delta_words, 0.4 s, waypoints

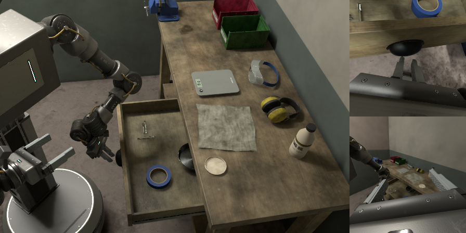R -272 803 552, 65 7 76, 73 -34 -59, 110. L -208 1362 882, 59 80 -11, -19 0 -98, 20. Camera 1406, 5 77 64, 100 -6 0

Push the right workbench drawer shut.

R right 1 tipaway 0 L right 86 away 13 ccw 5 tipright 4
